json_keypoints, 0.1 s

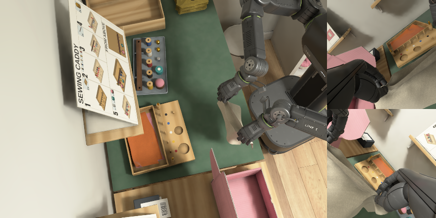R 582 -10 222, 3 0 -100, 100 2 3, 1, tips 13 36 103, 18 48 105, 4 51 104, -11 46 102, -23 48 91. L 595 154 221, 4 0 -100, -100 -1 -4, 0, tips 14 -37 102, 18 -49 104, 4 -50 104, -11 -48 103, -23 -49 92. Base. Camera 990 364 1458, -12 -34 -93, -90 43 -4
{"right": {"points": [578.4, -10.3, 341.8, 571.8, -10.6, 221.6, 592.4, -10.3, 222.2], "thumb": [13.5, 36.3, 102.6], "index": [18.0, 47.9, 104.5], "middle": [3.9, 51.1, 104.4], "ring": [-10.6, 45.8, 102.3], "little": [-23.3, 47.6, 91.4]}, "left": {"points": [590.6, 153.3, 341.4, 584.9, 153.7, 221.1, 605.0, 154.0, 221.8], "thumb": [13.8, -37.2, 102.2], "index": [18.0, -49.3, 104.2], "middle": [3.9, -50.3, 104.1], "ring": [-10.5, -47.7, 102.5], "little": [-23.2, -48.8, 91.8]}, "base": [0.0, 0.0, 0.000]}

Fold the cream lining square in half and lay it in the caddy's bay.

{"right": {"points": [578.0, -11.6, 347.1, 571.7, -12.0, 226.9, 591.6, -11.4, 227.5], "thumb": [13.9, 41.5, 100.5], "index": [17.7, 44.2, 103.3], "middle": [3.9, 49.7, 103.8], "ring": [-10.6, 45.7, 102.3], "little": [-23.2, 48.1, 91.4]}, "left": {"points": [586.3, 152.1, 347.6, 580.4, 152.3, 227.3, 600.6, 152.9, 228.1], "thumb": [14.1, -41.0, 100.5], "index": [17.7, -46.5, 103.1], "middle": [3.9, -49.9, 104.0], "ring": [-10.5, -47.4, 102.5]}, "base": [0.1, 0.0, 0.000]}
